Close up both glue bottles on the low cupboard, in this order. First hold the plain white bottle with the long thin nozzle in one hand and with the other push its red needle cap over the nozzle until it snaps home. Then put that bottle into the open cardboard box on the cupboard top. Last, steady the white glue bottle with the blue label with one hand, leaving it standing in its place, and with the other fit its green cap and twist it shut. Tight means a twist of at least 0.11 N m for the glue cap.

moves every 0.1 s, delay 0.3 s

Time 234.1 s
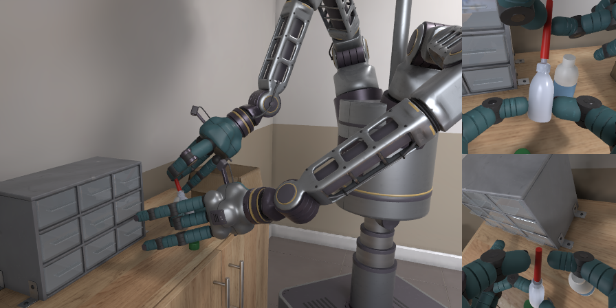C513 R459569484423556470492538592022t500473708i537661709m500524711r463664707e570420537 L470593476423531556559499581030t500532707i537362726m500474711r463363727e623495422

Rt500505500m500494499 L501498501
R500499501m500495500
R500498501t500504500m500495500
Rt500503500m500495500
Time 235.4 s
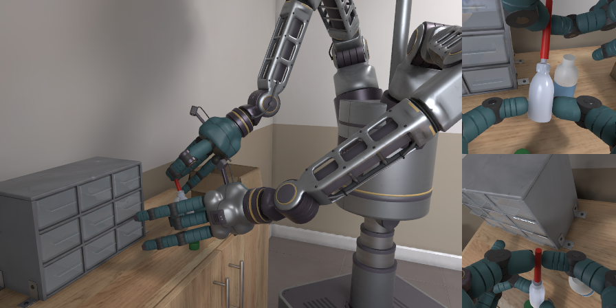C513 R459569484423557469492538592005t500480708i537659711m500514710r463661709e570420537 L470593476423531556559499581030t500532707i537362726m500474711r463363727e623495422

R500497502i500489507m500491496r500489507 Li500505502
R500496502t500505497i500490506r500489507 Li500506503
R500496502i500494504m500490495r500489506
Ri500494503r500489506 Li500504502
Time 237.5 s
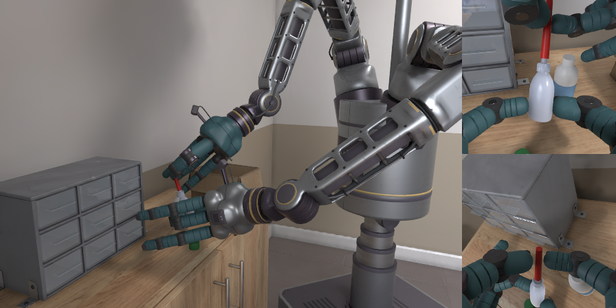C513 R460568485423557469492538592014t500477707i537644722m500519710r463642723e570419537 L470593476423531556559499581030t500532708i537370730m500474710r463363727e623495422

Rt500505500m500495500
Rr500503498
Rt500504500m500495500
Rt500499500m500499500
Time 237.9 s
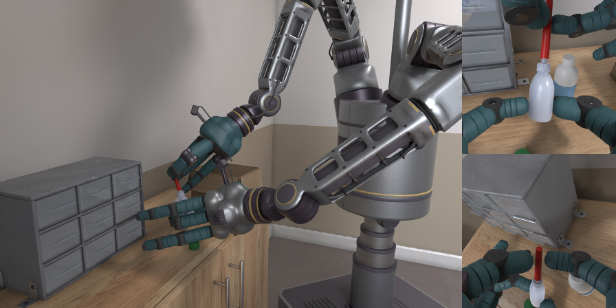C513 R459568485423557470492538592014t500478707i537662709m500520710r463661709e570419537 L470593476423531556559499581030t500532708i537370730m500474710r463363727e623495422

Rt500501499i500497503m500496498r500496504
Rt500503497i500490508m500493495r500492507
Rt500505497m500491495r500489509
Ri500490508r500489509
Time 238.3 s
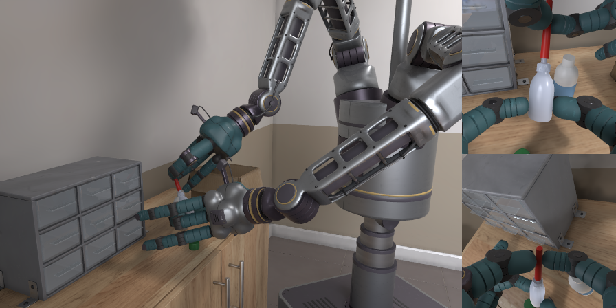C513 R459568485423557469492538592007t500481708i537664707m500516711r463665706e570419537 L470593476423531556559499581030t500532708i537370730m500474710r463363727e623495422

Rt500506498i500490507m500491496r500490508
Ri500490507r500490507
Ri500489507r500489507
Ri500489507r500491506
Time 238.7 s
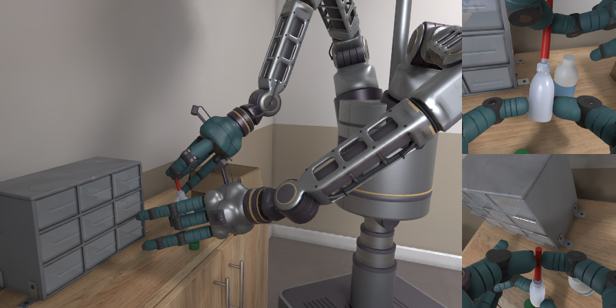C513 R460569485423557469492538592005t500481707i537654714m500514709r463654715e570419537 L470593476423531556559499581030t500532708i537370730m500474710r463363727e623495422

Ri500489506r500490506
Ri500489506r500490506
Ri500489506r500494503 Lm500503498
Ri500490505r500495502 Lt500499500m500501500
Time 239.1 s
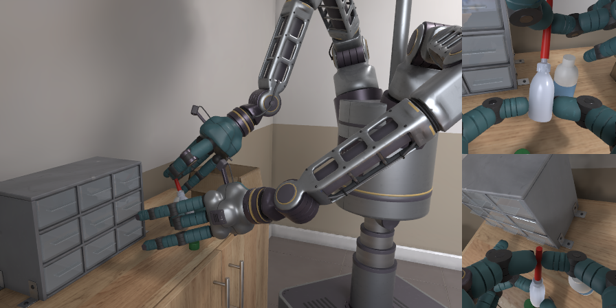C513 R459568485423557469492538592004t500482707i537642723m500514710r463642724e570419537 L470593476423531556559499581030t500532708i537370730m500474710r463363727e623495422

Lt500501500m500499500
Ri500496502r500495502 Lt500502500m500499500
Ri500498501r500494502 Lt500503500m500498500
Lt500503500m500498500
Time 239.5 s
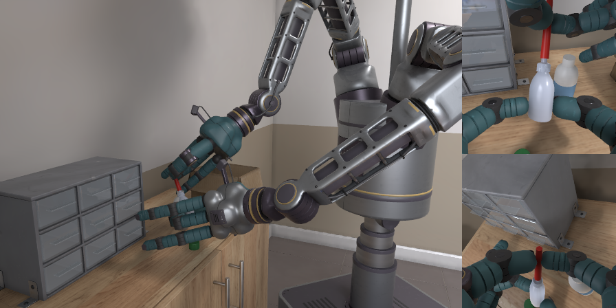C513 R459568485423557469492538592004t500482707i537629730m500515710r463633729e570419537 L470593476423531556559499581030t500532708i537370730m500474710r463363727e623495422

Rr500496502 Lt500506500i500494497m500493500r500495497
Li500481489m500492500r500484489
Lt500503500i500476485r500479485
Li500479486r500484488
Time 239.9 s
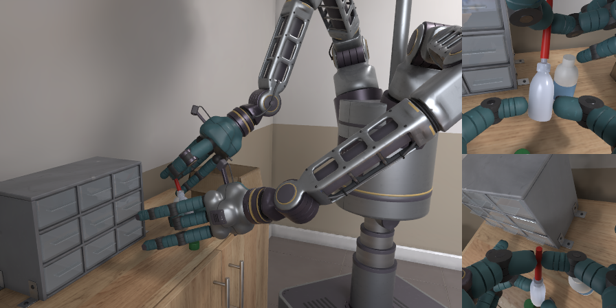C513 R459568485423557470492538592004t500482707i537625732m500515710r463626731e570419537 L470593476423531556559499581035t500535708i537370730m500472711r463363727e623495422

R500497501 L501498501i500484488r500487489
R500492501 L505497498i500489491r500492493
R501486502 L510495495r500494495
R502478502 L516492491i500496497r500497497
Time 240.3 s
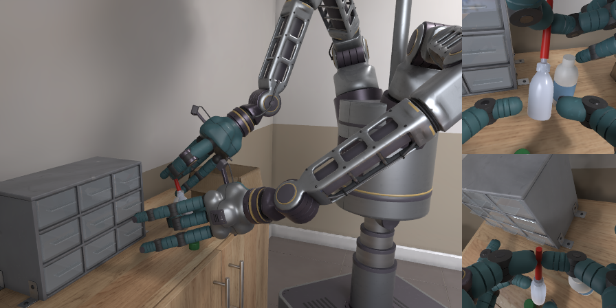C513 R459569485423557469492538592004t500482707i537625732m500515710r463625732e570419537 L470593476423531556559499581046t500539708i537348716m500464711r463345714e623495422

R501472502 L521491489
R500468502 L527491489500499500500i500499499r500499499
R501467503 L533492492500498500500
R506466511502500499500e519478508 L540494496500496500500
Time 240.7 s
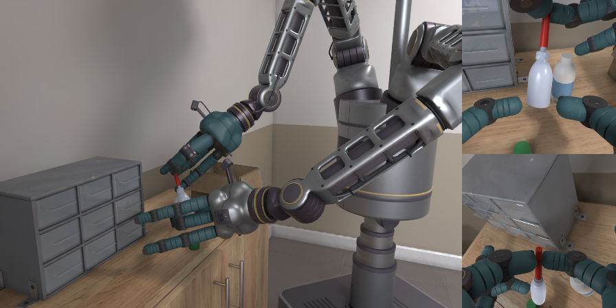C513 R460564484423556469491538592004t500482707i537625732m500515710r463625732e571416539 L473592474423531556559499581047t500539708i537337707m500464711r463337707e626493421

R511468522504500499500e524476508 L545496501500495500500
R517475532507500499500e525477508 L547498505500495501500
R520483540509501498500e525480507 L545498504500495501500
R522488544509501498500e527482505 L539499504501496501500
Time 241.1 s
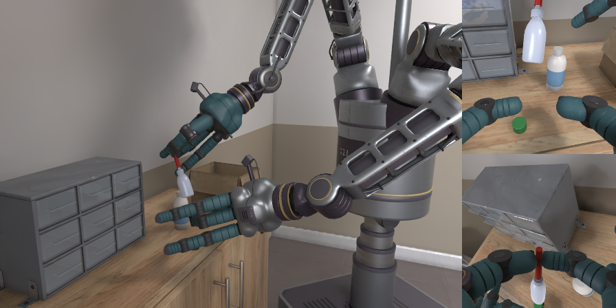C513 R460551486424557470491537592004t500482707i537625732m500515710r463624732e577405544 L487589469421532552555500583047t500539708i537336707m500464711r463336706e641490417

R522489546509501498500e530484502 L532499504501497500500
R522491546510501498500e531487500 L524499503501499500500
R522493545510501497500e531491498 L518499502501499500500
R522499545510502497500e530495494 L510499502
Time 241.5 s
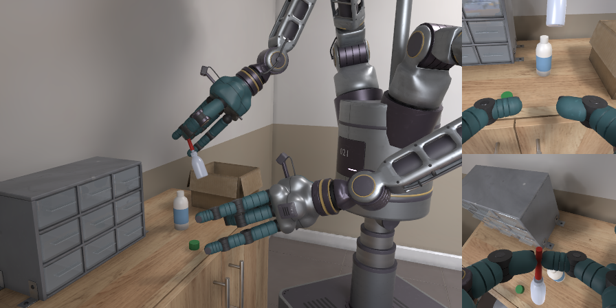C513 R469543502426562476492527596004t500482707i537624732m500515710r463624732e587394550 L506589470416532545547501588047t500539708i537336707m500464711r463336706e666494416

R522502546511502498500e528499491
R522505545511501498500e527502489
R521506543510501498500
R519505540509502498500
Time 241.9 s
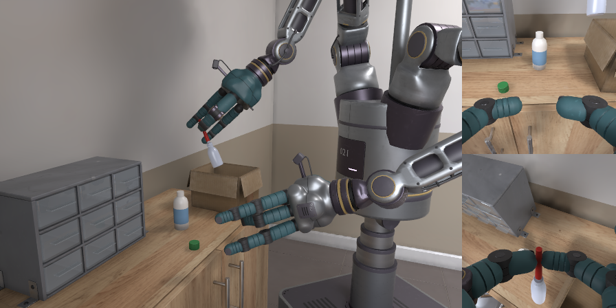C513 R478540520428568484492515599004t500482707i537624732m500515710r463624732e597387554 L514589471415531542545500589047t500539708i537336707m500464711r463336706e676496417

R517504534508502498500 L501498501
R513503526506501499500
R509503520505501499500
R505502512
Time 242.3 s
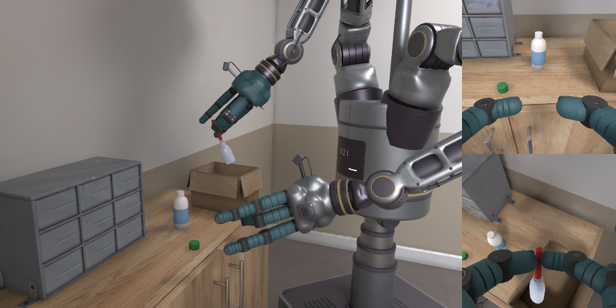C513 R487543538430571493492502600004t500482707i537624732m500515710r463624732e604385554 L514589471415531543546500589047t500539708i537336707m500464711r463336706e675495417

R502500505
hold
hold
hold
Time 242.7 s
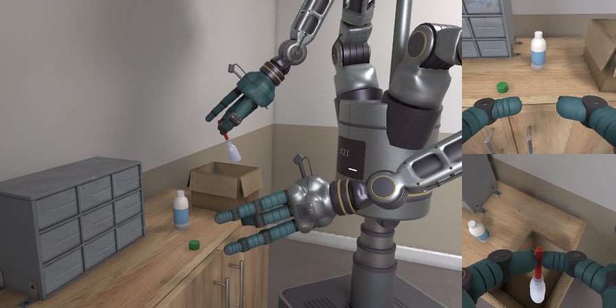C513 R491544546431572498493496600004t500482707i537624732m500515710r463624732e607385553 L514589471415531543546500589047t500539708i537336707m500464711r463336706e675495417

hold
hold
Lm500499500
Lt500509510m500490509
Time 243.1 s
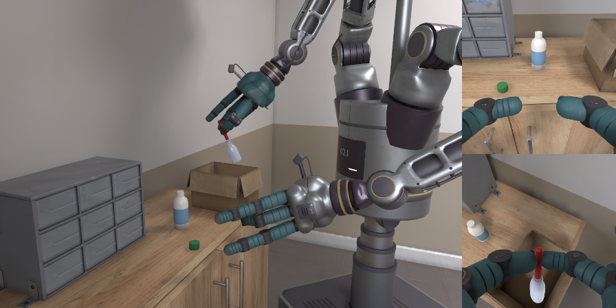C513 R491544546431572499493495600004t500482707i537624732m500515710r463624732e608385552 L514589471415531543546500589047t500539708i537336707m500464711r463336706e675495417

Lt500531522m500466522
Lt500562525m500446524
Lt500568515m500439515
Lt500550504m500458504
Lt500525497m500472498
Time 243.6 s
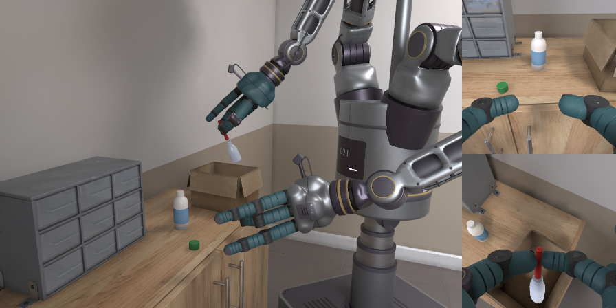C513 R491544546431572499493495600004t500482707i537624732m500515710r463624732e609385552 L514589471415531543546500589068t500548718i537336707m500452721r463336706e675495417

Lt500510497
hold
Lt500503499
hold
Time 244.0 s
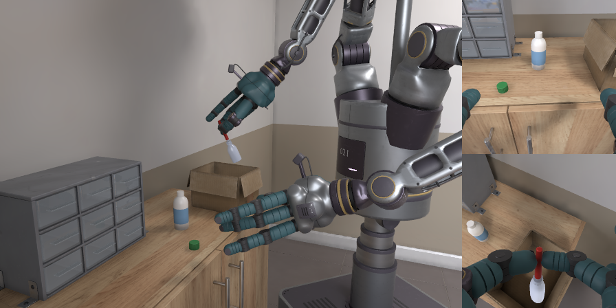C513 R491544546431572499493495600004t500482707i537624732m500515710r463624732e609385552 L514589471415531543546500589196t500615733i537336707m500390736r463336706e675495417

R501500502 Lt500494500m500502500
R501511501501499501500 Lt500487500m500508500
R502523501503499502500 Lm500511500
R502534501503499503500 Lt500491500m500511500
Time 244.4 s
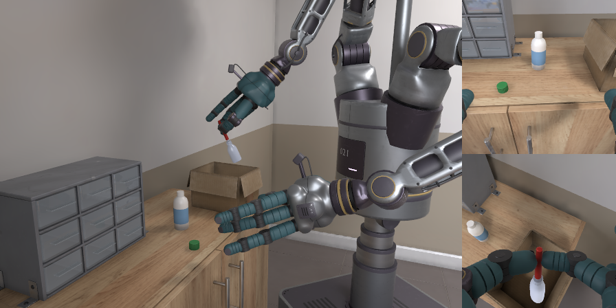C513 R491544546431572499493495600004t500482707i537624732m500515710r463624732e609385552 L514589471415531543546500589202t500619732i537336707m500384735r463336706e675495417

R502540501e476534472 Lt500494500m500511500
R501542502500499501500e471534477 Lt500494500m500511500
R501540502e470532481 Lt500494500m500510500
R501534502e474527486 Lt500494499m500510499
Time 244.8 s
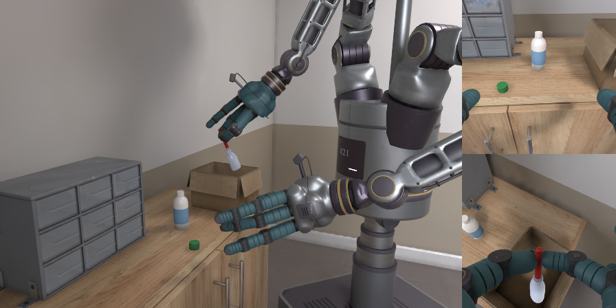C513 R492553546429571501493491599004t500482707i537624732m500515710r463624732e605393544 L514589471415532543545500589183t500606732i537336707m500395735r463336706e675495417

R502527501 Lt500493500m500511500
R502520501 Lt500493500m500511500
R501514501 Lt500492500m500512500
R501511501 Lt500492500m500511500
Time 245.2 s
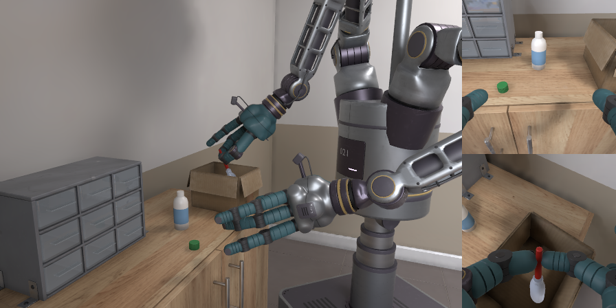C513 R491571546428569501492491599004t500482707i537624732m500515710r463624732e594407534 L514589471415532543545500589163t500599732i537336707m500408735r463336706e675495417

R501509501 Lt500491500m500511500
R500504502 Lt500491500m500512500
Lt500491500m500512500
Lt500491500m500512500
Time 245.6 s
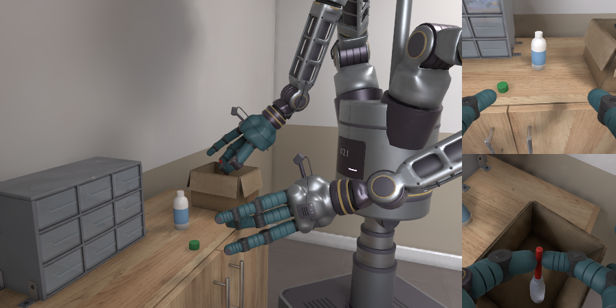C513 R492579546428570501492491599004t500482707i537624732m500515710r463624732e590413532 L514589471415531543545500589141t500591732i537336707m500422735r463336706e675495417

R501499501 Lt500490500m500512500
Lt500490500m500512500
Lt500490500m500512500
Lt500491500m500512500
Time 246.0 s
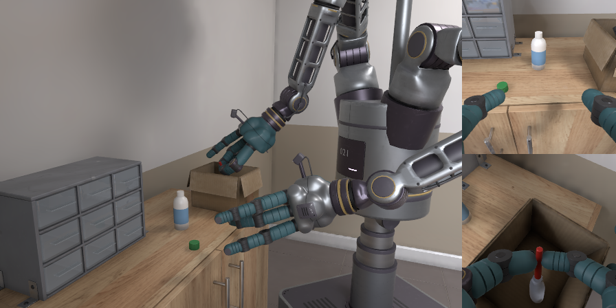C513 R492580546429570500492491599004t500482707i537624732m500515710r463624732e588414532 L514589471415531543546500589117t500581732i537336707m500436735r463336706e675495417

Lt500489500m500511500
Lt500488500m500505500
Lt500488500m500504500
Lt500488500
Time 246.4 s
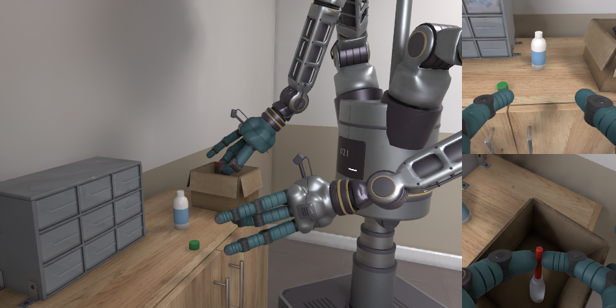C513 R492580546429570500492491599004t500482707i537624732m500515710r463624732e588414532 L514589471415531543546500589092t500570732i537336707m500450735r463336706e675495417

Lt500488500
Lt500488500
Lt500498499i500502502m500505499r500503502
Lt500499500i500500501m500501500r500500501
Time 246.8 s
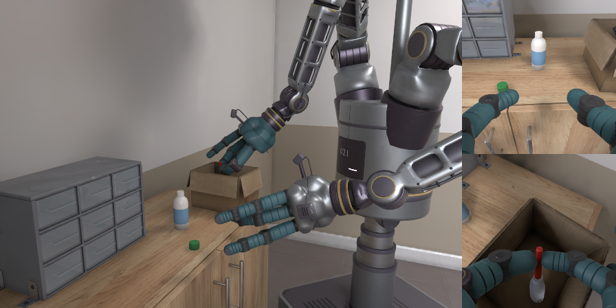C513 R492580546429570500492491599004t500482707i537624732m500515710r463624732e588414532 L514589471415531543546500589073t500557732i537336707m500456735r463336706e675495417

Rt500502499m500496498 Lt500499500
Rt500499500m500499500 Lt500495499i500503502m500503499r500502502
Rm500501500 Lt500497500i500500499m500498500r500499500
Rt500498500m500502500 Lt500497500i500497497
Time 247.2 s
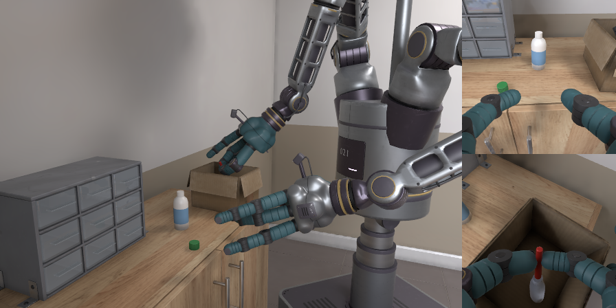C513 R492580546429570500492491599004t500482707i537624732m500515710r463624732e588414532 L514589471415531543546500589062t500550732i537336707m500459734r463338708e675495417

Rt500498500 Li500493494
Rt500496500m500503500
Rt500493500i500518491m500507500r500518491 Li500494495
Ri500526485r500525486 Li500498498
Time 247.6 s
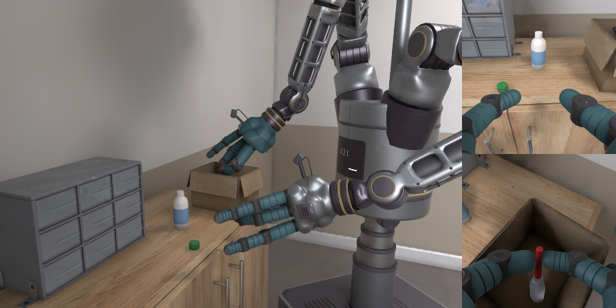C513 R492580546429570500492491599007t500481707i537624732m500516711r463624732e588414532 L514589471415531543546500589060t500547732i537343713m500459734r463336707e675495417

Ri500526484r500525485
Rt500498501i500521485r500520486
Ri500515489r500516487
Ri500511492r500512490 Li500497497
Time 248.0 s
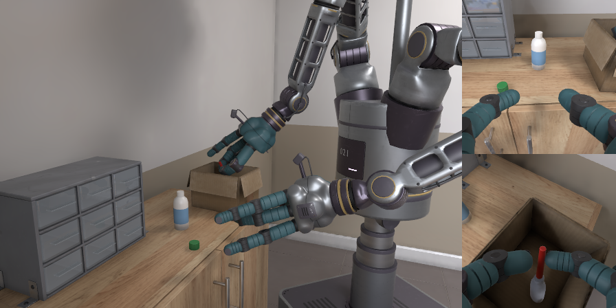C513 R492580546429570500492491599018t500475707i537639725m500522711r463639726e588414532 L514589471415531543546500589060t500546732i537336707m500457734r463335706e675495417

Ri500506495
hold
Li500496496
Ri500504496
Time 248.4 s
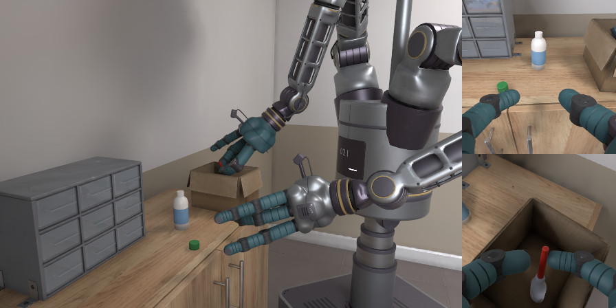C513 R492580546429570500492491599022t500473708i537662709m500524711r463661710e588414532 L514589471415531543546500589060t500546732i537338709m500457734r463335706e675495417

hold
R501495502t500494500m500506500
R501490502t500491500i500505495m500509500
R500482501
R500475501m500505500
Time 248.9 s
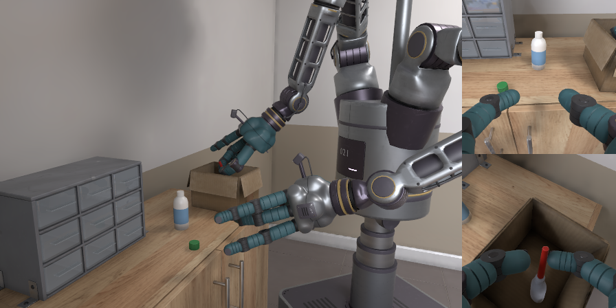C513 R492580546429570500492491599022t500473708i537661710m500524711r463663707e588414532 L514589471415531543546500589060t500546732i537339710m500457734r463335706e675495417

R500467500
R500462498500501499500e526473513
R494467487500502497500e530481507
R488479471499504494500e530497494
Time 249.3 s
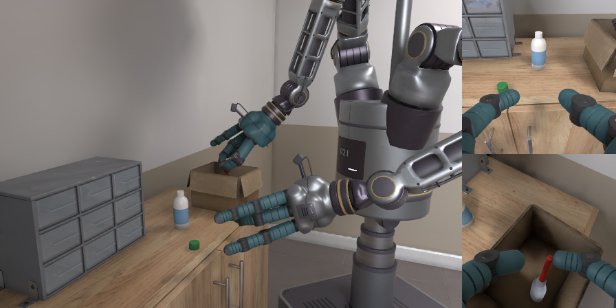C513 R492574546429570500492491599039t500465708i537661710m500532711r463663707e591408535 L514589471415531543546500589060t500546732i537339710m500457734r463335706e675495417

R483492459498506491500e530516479
R482499452498506490500
R484502451498506489500
R486500451497506489500
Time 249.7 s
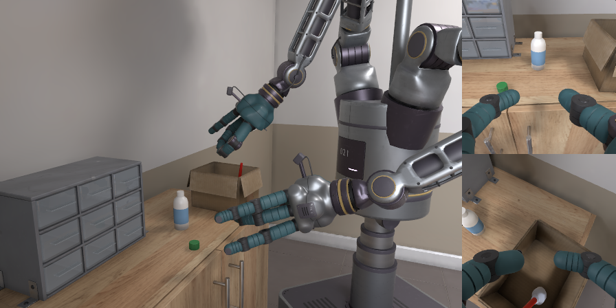C513 R490562540433574501494493600040t500465708i537661710m500533711r463664707e601399539 L514589471415531543546500589060t500545732i537339710m500457734r463335706e675495417

R487500452496506488500
R487500453496506488500
R486501454496506488500
R487501453495506487500
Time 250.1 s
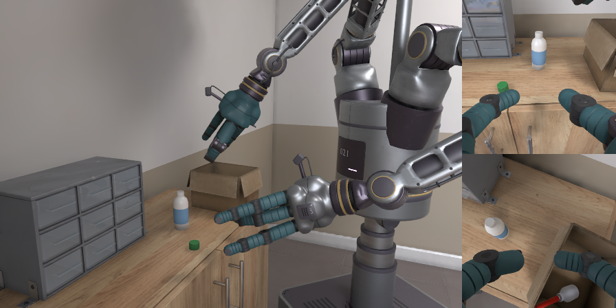C513 R483563519447585505504496600040t500464708i537661710m500533711r463664707e612415525 L514590471415531543545500589060t500545732i537339710m500457734r463335706e675495417

R488504453495506487500
R489509454494506487500
R493518458494506487500
R496526462494506488500
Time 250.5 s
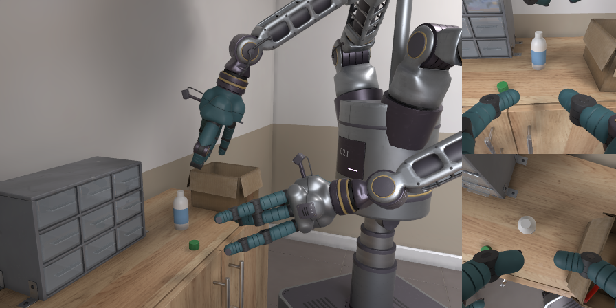C513 R478563498465593507515498599040t500464708i537661710m500533711r463664707e604430519 L514589471415532543545500589060t500545732i537339710m500457734r463335706e675495417

R500532465493505489500
R503535466493505490500
R503538471494504491500
R502541477494504492500
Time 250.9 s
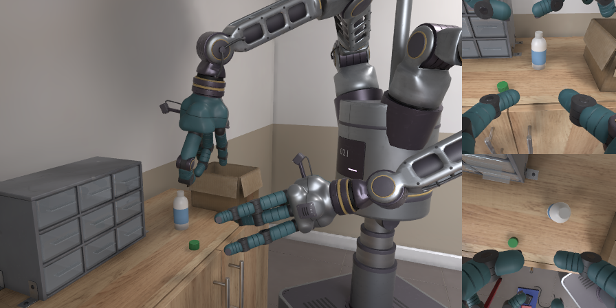C513 R476570479484598507525497597040t500464708i537661710m500533711r463664707e584445519 L514589471415532543545500589060t500545732i537339710m500457734r463335706e676495417

R500542487494503495500
R499538495495501498500
R499530500
R499522502
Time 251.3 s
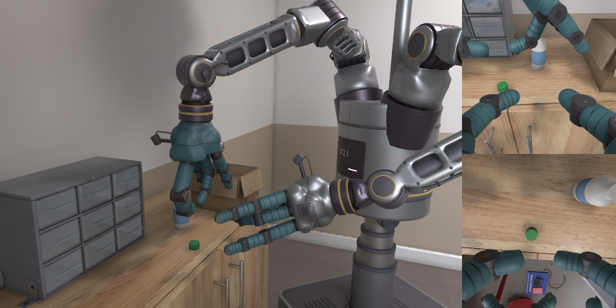C513 R478587465498600504532497595040t500464708i537661710m500533711r463664707e567464522 L514589471415532543545500589060t500545732i537339710m500457734r463335706e676495417

R498513503
hold
R499499502
R500497501
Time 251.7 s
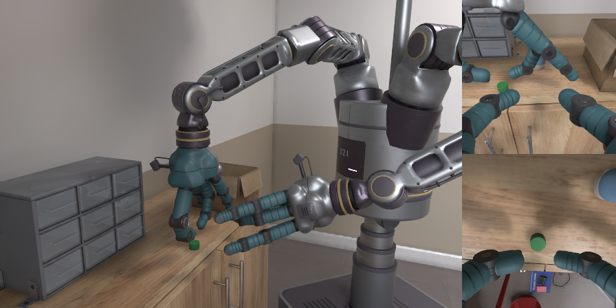C513 R478601463500600502533499595040t500464708i537661710m500533711r463664707e563474524 L514589471415531543545500589060t500545732i537339710m500457734r463335706e676495417

hold
R500499502
R499501502
R498503502
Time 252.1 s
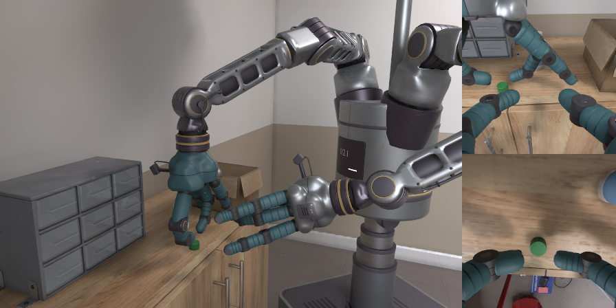C513 R477603463500600500533500594040t500464708i537661710m500533711r463664707e563475524 L514589471415531543546500589060t500545732i537339710m500457734r463335706e675495417

R498503502499501500500
R499502501
R500503501
R501503501
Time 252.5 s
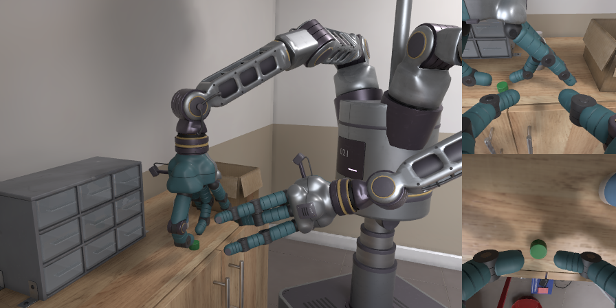C513 R477604463500600500533500594040t500464708i537661710m500533711r463664707e562476524 L514589471415531543546500589060t500545732i537339710m500457734r463335706e675495417

R501504502
R501503502
R501503502
R501503502
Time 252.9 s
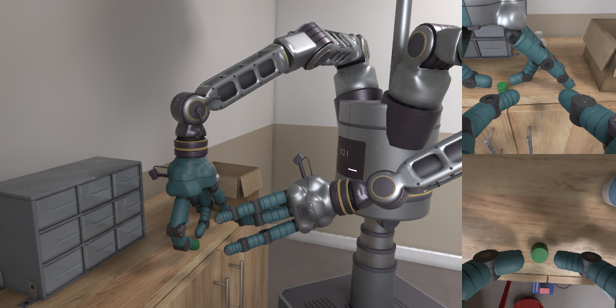C513 R476607463500600500534500594040t500464708i537661710m500533711r463664707e561478525 L514589471415531543545500589060t500545732i537339710m500457734r463335706e676495417

R501504502
R501503501
R501503501
R501503502
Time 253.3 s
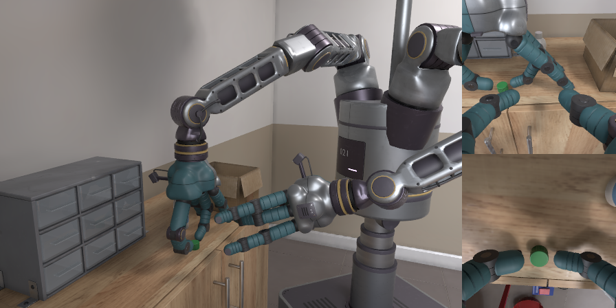C513 R476609463500600500534500594040t500464708i537661710m500533711r463664707e561479525 L514589471415531543546500589060t500545732i537339710m500457734r463335706e675495417

R501503502
R501498502
hold
hold
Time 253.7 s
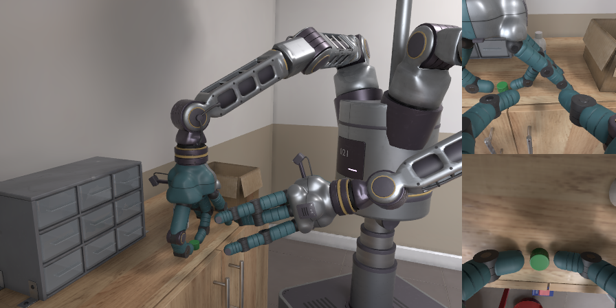C513 R476611463500600499534501594040t500465708i537661710m500533710r463664707e560481526 L514589471415531543546500589060t500545732i537339710m500457734r463335706e675495417

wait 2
Rt500499500
Rt500506500i500504496m500497500
Rt500507500m500495500
Rt500505500
Rt500503500m500495500
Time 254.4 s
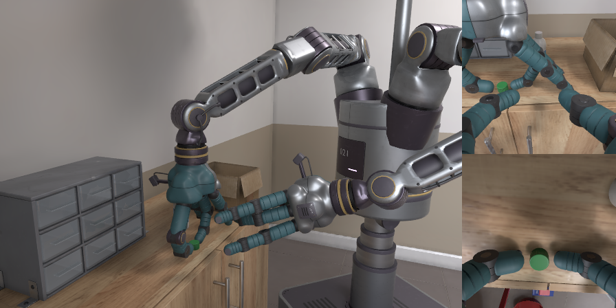C513 R476611463500600499534501594041t500464708i537661710m500533710r463664707e560481525 L514589471415531543546500589060t500545732i537339710m500457734r463335706e675495417

Rt500502500m500495500
hold
Rt500503500m500495500
Rt500503500m500495500
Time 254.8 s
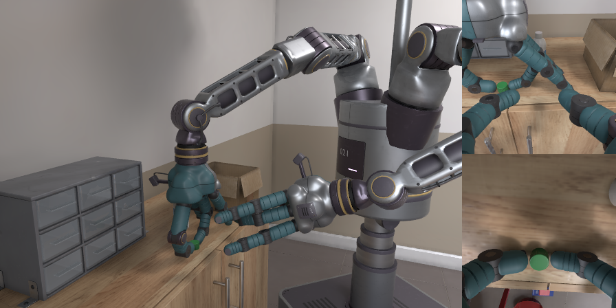C513 R476611463500600500534501594029t500470708i537660711m500527710r463664707e560481525 L514589471415531543546500589060t500545732i537339710m500457734r463335706e675495417

Rt500499500i500504496m500499500
Rt500501498i500502498m500498498r500496503
Rt500502498i500497503m500495497r500490508
Rt500503498i500492507r500490508
Rt500504499i500489509m500494498r500490508
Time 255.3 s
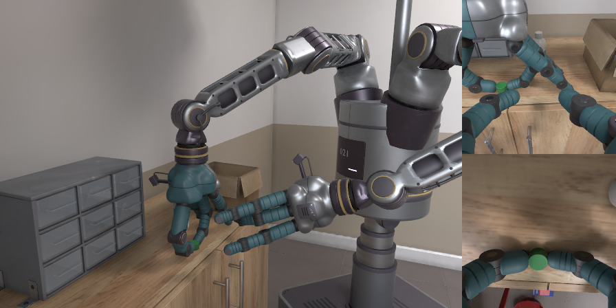C513 R476611463500600499534501594024t500471708i537659711m500524711r463663707e560481525 L514589471415531543546500589060t500545732i537339710m500457734r463335706e675495417

Ri500488509m500494498r500490507
Rt500504499i500489508r500490507
R500500500t500504499i500490507r500489507
Ri500491506m500493497r500489507
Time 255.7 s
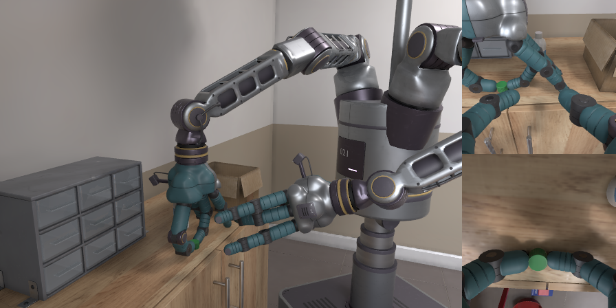C513 R477610464500600501534499594023t500472707i537654716m500523710r463654715e560482526 L514589471415531543546500589060t500545732i537339710m500457734r463335706e675495417

R500499500i500491506r500489507
R501491500i500491506r500489507
R503482500t500504498i500490506r500489506
R508472502i500492505r500489506
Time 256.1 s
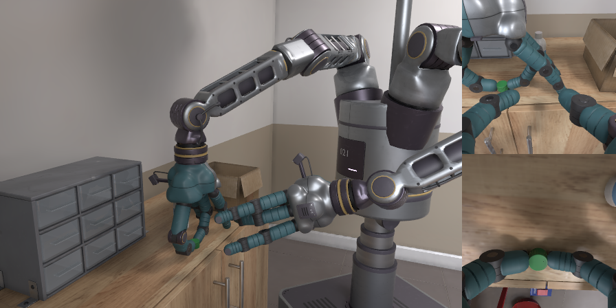C513 R477610464501600502534498594022t500472708i537648720m500523710r463646720e559483526 L514589471415531543546500589060t500545732i537339710m500457734r463335706e675495417

R513464505499498501500i500494503r500489506
R514459510500492500500i500494503r500491505
R512460514501487500500r500492504
R507464518501484499500i500495502
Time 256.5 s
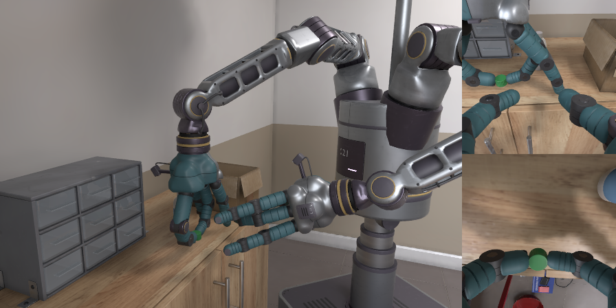C513 R479602464500600499533501594022t500472707i537638727m500523710r463634727e564474524 L514590471416531543546500589060t500545732i537339710m500457734r463335706e675495417

R504468518501482499500i500495502
R502470518502482499500
R503470518502482499500i500495502
R503469519502482499500
